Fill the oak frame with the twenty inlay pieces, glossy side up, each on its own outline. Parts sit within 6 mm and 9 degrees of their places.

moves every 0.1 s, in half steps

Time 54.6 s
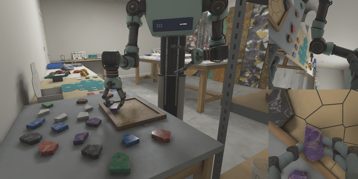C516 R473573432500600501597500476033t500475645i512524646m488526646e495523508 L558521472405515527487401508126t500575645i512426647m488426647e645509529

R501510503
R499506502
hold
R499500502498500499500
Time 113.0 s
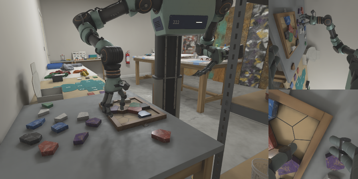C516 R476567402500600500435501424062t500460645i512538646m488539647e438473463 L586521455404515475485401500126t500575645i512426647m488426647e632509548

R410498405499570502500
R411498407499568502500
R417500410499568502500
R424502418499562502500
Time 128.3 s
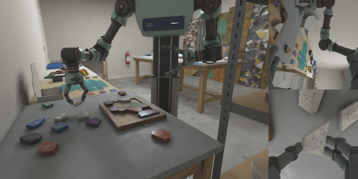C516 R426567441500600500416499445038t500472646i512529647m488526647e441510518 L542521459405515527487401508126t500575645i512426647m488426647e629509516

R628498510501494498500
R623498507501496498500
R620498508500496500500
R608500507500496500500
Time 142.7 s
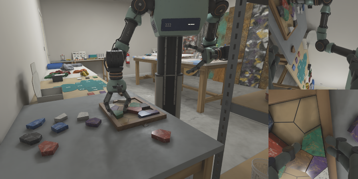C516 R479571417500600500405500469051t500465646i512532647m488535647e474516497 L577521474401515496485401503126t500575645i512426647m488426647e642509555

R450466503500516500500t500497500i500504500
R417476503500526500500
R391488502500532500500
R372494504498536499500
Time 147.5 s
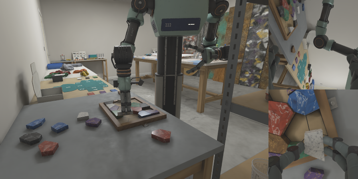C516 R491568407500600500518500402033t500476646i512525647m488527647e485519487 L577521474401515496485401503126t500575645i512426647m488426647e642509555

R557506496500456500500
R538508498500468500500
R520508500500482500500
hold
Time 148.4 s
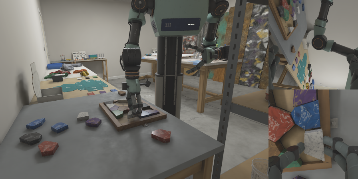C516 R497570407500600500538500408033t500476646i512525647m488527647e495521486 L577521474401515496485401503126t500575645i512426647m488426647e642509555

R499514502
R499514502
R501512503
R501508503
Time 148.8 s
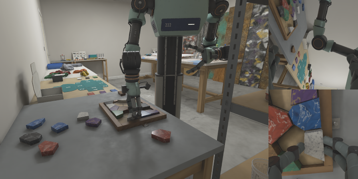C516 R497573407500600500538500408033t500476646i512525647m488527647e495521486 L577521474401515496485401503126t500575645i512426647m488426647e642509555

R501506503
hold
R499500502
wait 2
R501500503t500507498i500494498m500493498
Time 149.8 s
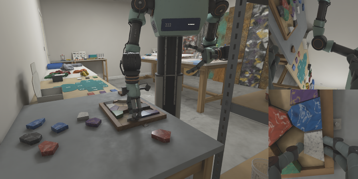C516 R497574407500600500538500408036t500474646i512526646m488527647e495522486 L577521474401515496485401503126t500575645i512426647m488426647e642509555

R497478501500498500500t500496500i500505500m500505500
R485466499500488500500t500488500i500512500m500512500
R463462498500476500500t500481500i500518500m500518500
R433474497500462500500m500514500
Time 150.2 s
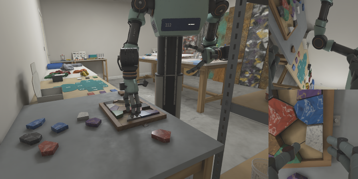C516 R494569406500600500546500411058t500463646i512537647m488538647e491520485 L578521474401515496485401503126t500575645i512426647m488426647e642509555

R408486499500450500500
R391494497500442500500
R383498496500438500500
R392500495500440500500
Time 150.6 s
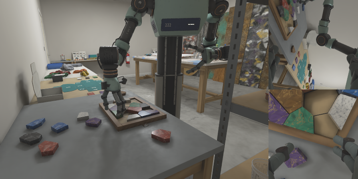C516 R472567405500600500577500436076t500453646i512546647m488546647e473513485 L577521474401515496485401503126t500575645i512426647m488426647e642509555

R402502496500446500500
R422510496500454500500
R443518500500464500500
R467522500499474502500
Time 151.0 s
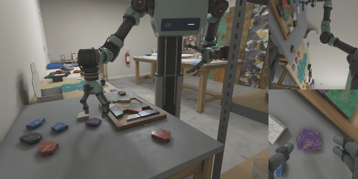C516 R455570404501600500594500466076t500453646i512546647m488546647e464507483 L577521474401515496485401503126t500575645i512426647m488426647e642509555

R484518501499484502500
R496512503500490500500
hold
hold
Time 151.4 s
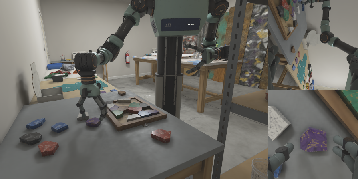C516 R453573404500600500596500474076t500453646i512546647m488546647e464507483 L577521474401515496485401503126t500575645i512426647m488426647e642509555

hold
hold
R502514501499502502500t500504500i500496500m500496500
R502528501t500505500
R502526501500502500500i500495500m500495500
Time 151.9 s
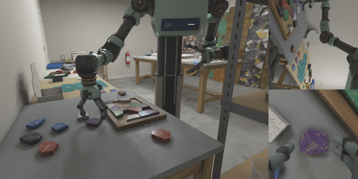C516 R453576404500600500596500473071t500456646i512544647m488544647e466508482 L577521474401515496485401503126t500575645i512426647m488426647e642509555

R502518501t500504500i500495500m500495500
Rt500504500i500495500m500495500
Rt500505500i500495500m500495500
Rt500505500i500495500m500495500
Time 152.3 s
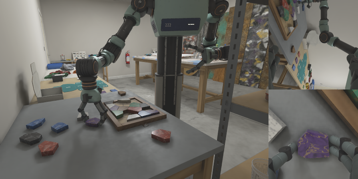C516 R453579404500600500596500472061t500461646i512538647m488539647e467509482 L577521474401515496485401503126t500575645i512426647m488426647e642509555

R501498503t500505500i500495500m500495500
Rt500500499i500495500m500499500
Ri500495500
Rt500504499i500498499m500497499
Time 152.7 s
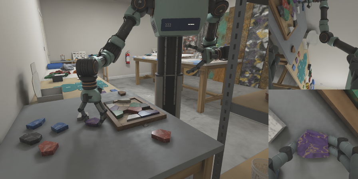C516 R453579404500600500596500472057t500461645i512534647m488537647e467509482 L577521474401515496485401503126t500575645i512426647m488426647e642509555

R501496503t500510499i500496499m500494499
R501484503t500513499i500494499m500492499
R501470503500504500500
R504462506500520500500t500511498i500492499m500491499
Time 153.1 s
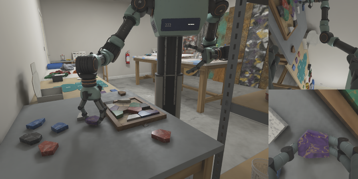C516 R453575404500600500595500470054t500464646i512535647m488536647e466508482 L577521474401515496485401503126t500575645i512426647m488426647e642509555

R509458513500542500500
R523460531500564500500
R533466547500578500500
R543478560500588500500
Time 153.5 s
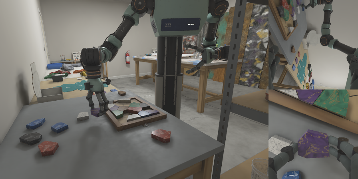C516 R458568411500600500571500430054t500464645i512535647m488536647e461507489 L577521474401515496485401503126t500575645i512426647m488426647e642509555

R544488561500590500500
R547496564500594500500
R548498567500598500500
R548498567501598498500
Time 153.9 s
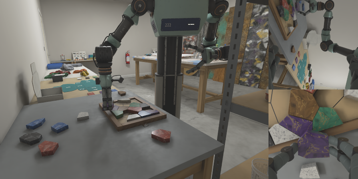C516 R467567425499600500511500401054t500464645i512535647m488536647e458506502 L577521474401515496485401503126t500575645i512426647m488426647e642509555

R547498564501598498500
R547498564500598500500
R550498568500600500500
R549498565500596500500
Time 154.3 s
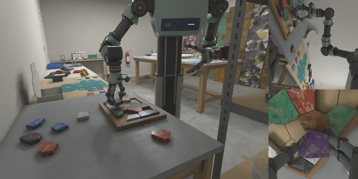C516 R477567438499600500445499416054t500464645i512535647m488536647e457504513 L577521474401515496485401503126t500575645i512426647m488426647e642509555

R549500565500596500500
R545500563501594498500
R543502558501588498500
R535504548500572500500
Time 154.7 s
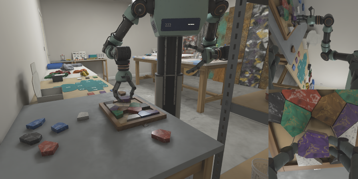C516 R486568450500600500406500466054t500464645i512535647m488536647e459504524 L577521474401515496485401503126t500575645i512426647m488426647e642509555

R527508537500556500500
R518508524500540500500
R511508514500526500500
R504506506500512500500
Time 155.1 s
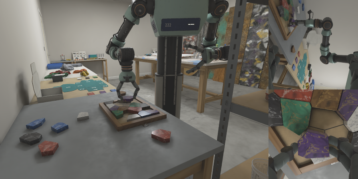C516 R490570455500600500400500492054t500464645i512535647m488536647e464506530 L577521474401515496485401503126t500575645i512426647m488426647e642509555

hold
hold
R501498498500500500500
hold
R501502498
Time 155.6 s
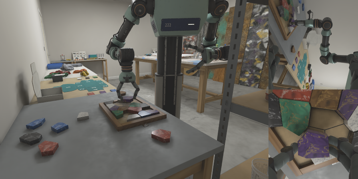C516 R490570455500600500400500492054t500464645i512535647m488536647e464506530 L577521474401515496485401503126t500575645i512426647m488426647e642509555

R500504500
R500508500
R502514501
R502518501
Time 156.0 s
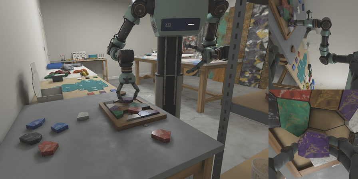C516 R489572455500600500400500492054t500464645i512535647m488536647e466507530 L577521474401515496485401503126t500575645i512426647m488426647e642509555

R502518501
R500512500
R500510500
hold
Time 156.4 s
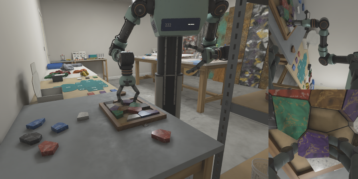C516 R489575455500600500400500492054t500464645i512535647m488536647e469508531 L577521474401515496485401503126t500575645i512426647m488426647e642509555

hold
hold
R502500501t500506499i500495499m500495499
Rt500501500i500499500m500499500
Rt500499500i500501500m500501500
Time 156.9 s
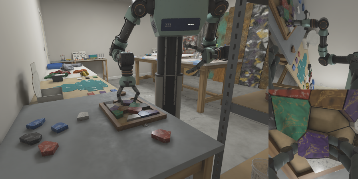C516 R490576455500600500400500492055t500463645i512535647m488537647e469509531 L577521474401515496485401503126t500575645i512426647m488426647e642509555

R500498500t500498500i500503500m500503500
R500486500t500497500i500504500m500504500
R498474499t500496500i500504500m500504500
R485464491500498500500i500504500m500502500
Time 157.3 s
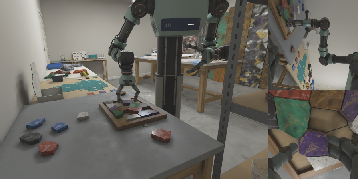C516 R489573455500600499400500492062t500460646i512538647m488540647e467507531 L577521474401515496485401503126t500575645i512426647m488426647e642509555

R464462478502494501500
R436470461500492500500
R415486446500492500500
R398494434500490500500
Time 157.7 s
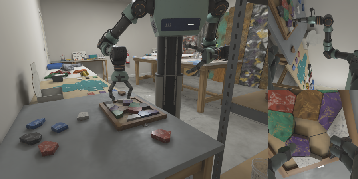C516 R478567447499600500401499487065t500458645i512541647m488541647e450496521 L577521474401515496485401503126t500575645i512426647m488426647e642509555

R393498432501490498500
R389498430500488500500
R392498434499488502500
R397498436497490501500
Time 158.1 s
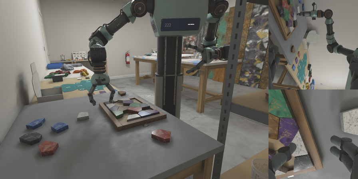C516 R455567433500600501402500479065t500458645i512541647m488541647e443489509 L577521474401515496485401503126t500575645i512426647m488426647e642509555

R406502442498490499500
R426510454500492500500
R446516465499494502500
R467520480498496504500
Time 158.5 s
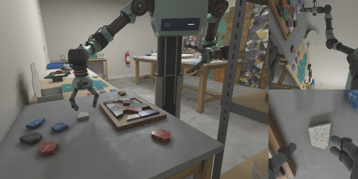C516 R438570423501600500403501474065t500458645i512541647m488541647e446494500 L577521474401515496485401503126t500575645i512426647m488426647e642509555

R485518491499496502500
R496510498
hold
R501500503499500502500
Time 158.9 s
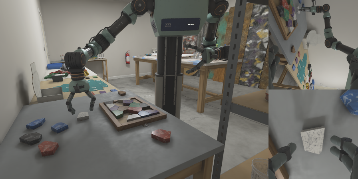C516 R436572421501600500404501472065t500458645i512541647m488541647e448496497 L577521474401515496485401503126t500575645i512426647m488426647e642509555

hold
R504500502t500504500i500496500m500496500
R504512502t500505500i500495500m500495500
R504526502t500505500i500495500m500495500
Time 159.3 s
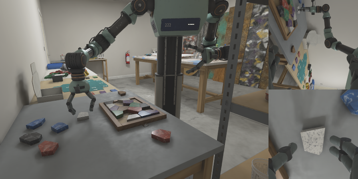C516 R436574421500600500404500472060t500461646i512538647m488538647e449497498 L577521474401515496485401503126t500575645i512426647m488426647e642509555

R502526501t500505500i500495500m500495500
R502518501t500505500i500495500m500495500
R501508503t500505500i500495500m500495500
Rt500505500i500495500m500495500
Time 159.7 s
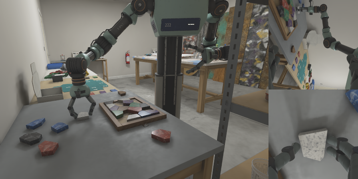C516 R436578421500600500404500472049t500467646i512533647m488533647e451499497 L577521474401515496485401503126t500575645i512426647m488426647e642509555

Rt500505500i500495500m500495500
Rt500502500i500499500m500495500
Rt500499500m500495500
Rt500503499i500498499m500499499
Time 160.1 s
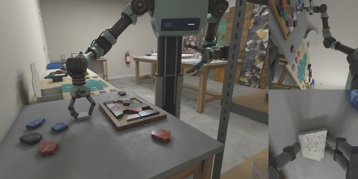C516 R436578421500600500404500472045t500468646i512531647m488528647e451499497 L577521474401515496485401503126t500575645i512426647m488426647e642509555

Rt500507498i500495499m500497499
R502496501t500512497i500492498m500495498
R502484501m500493498
R504470500500498500500i500491499
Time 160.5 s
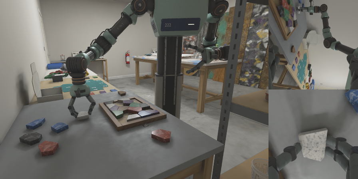C516 R436576421500600500404500472042t500470645i512531646m488528646e451499497 L577521474401515496485401503126t500575645i512426647m488426647e642509555

R516456503500484500500m500493499
R538448505500468500500
R574456508500452500500i500492498
R603474511500440500500
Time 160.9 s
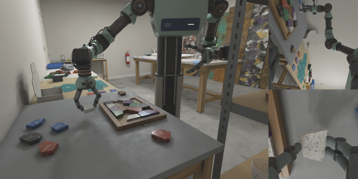C516 R446568422500600500414500449042t500470645i512530647m488528647e447495500 L577521474401515496485401503126t500575645i512426647m488426647e642509555

R626488513500430500500
R634496512500426500500
R638498512500426500500
R638498512500426500500
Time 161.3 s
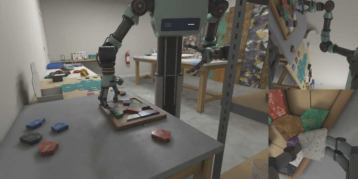C516 R473567425499600499451499413042t500470645i512530647m488528647e459507503 L577521474401515496485401503126t500575645i512426647m488426647e642509555

R638498512501426498500
R636498511501426498500
R625498511500430500500
R615500510500436500500
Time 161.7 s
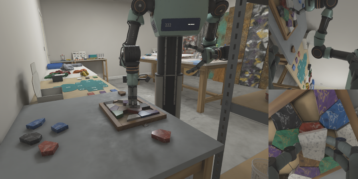C516 R501567427500600499501499400042t500470645i512530647m488528647e488522505 L577521474401515496485401503126t500575645i512426647m488426647e642509555

R596502508502446501500
R574504506502458501500
R552508507500470500500
R531510506500480500500
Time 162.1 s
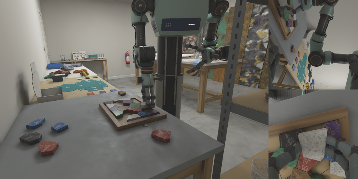C516 R515569428500600500528500404042t500470645i512530647m488528647e512525506 L578521474401515496485401503126t500575645i512426647m488426647e642509555

R512508503
R502502501500496500500
hold
hold
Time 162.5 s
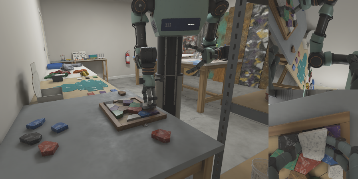C516 R516569428499600500531500405042t500470645i512530647m488528647e514525506 L577521474401515496485401503126t500575645i512426647m488426647e642509555

R499502502498502499500
R498506504498504499500
R498508504
R499508502500502500500
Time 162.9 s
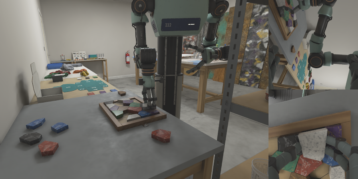C516 R516571428500600500530500405042t500470645i512530647m488528647e514525507 L577521474401515496485401503126t500575645i512426647m488426647e642509555

R499508502
hold
R497502501
R495500497
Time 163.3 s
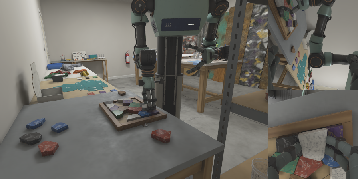C516 R515572428500600500529500404042t500470645i512530647m488528647e513525507 L577521474401515496485401503126t500575645i512426647m488426647e642509555

hold
hold
hold
Rt500508499i500494499m500495499
R501500503t500503500i500498500m500498500
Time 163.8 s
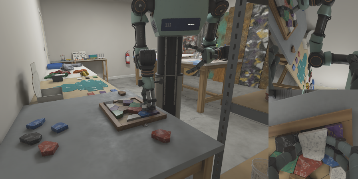C516 R515572428500600500529500404042t500470645i512530647m488528647e513525507 L577521474401515496485401503126t500575645i512426647m488426647e642509555

Rt500499500i500501500m500501500
R499498502t500498500i500502500m500502500
R499488502t500497500i500504500m500504500
R499476497500498500500t500496500i500504500m500505500
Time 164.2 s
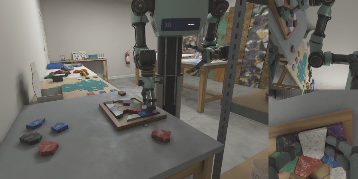C516 R515571428500600500529500404047t500467646i512533647m488531647e513525507 L577521474401515496485401503126t500575645i512426647m488426647e642509555

R504474473500486500500t500488500i500511500m500513500
R509480444500470500500t500482500i500518500m500519500
R512488413500454500500i500515500
R516494390500442500500
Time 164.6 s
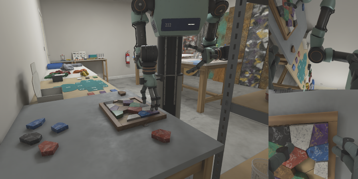C516 R516568418500600500547500412079t500452646i512548647m488547647e514524496 L577521474401515496485401503126t500575645i512426647m488426647e642509555

R520498374500434500500t500496500
R520498368500430500500
R519498376498432499500
R518500387498436499500
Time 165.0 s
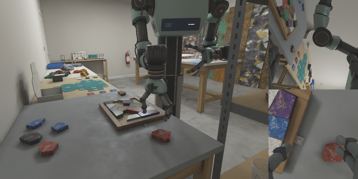C516 R520567391500600500583500444086t500448646i512551647m488551647e516517470 L577521474401515496485401503126t500575645i512426647m488426647e642509555

R513508411498448499500
R511514430498458499500
R505522461498472499500
R502520481498482499500
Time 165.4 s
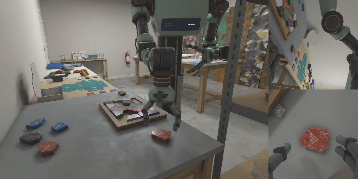C516 R523571375500600500596500472086t500448646i512551647m488551647e517507454 L577521474401515496485401503126t500575645i512426647m488426647e642509556

R500512496
hold
hold
hold
